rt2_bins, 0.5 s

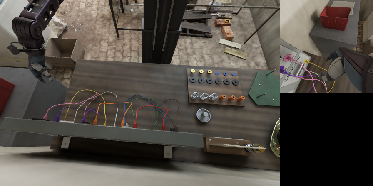R 437 -494 249, 57 41 -71, 1 -86 -50, 26, tips 12 13 104, 12 66 105, 5 36 62, -9 34 55, -18 34 49. Base. Camera 651 -64 739, -36 -6 -93, -9 100 -3

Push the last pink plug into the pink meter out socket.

0 102 128 128 128 128 128 174 128 128 128 128 128 128 128 128 128 128 128 128 128 127 129 128 128 128
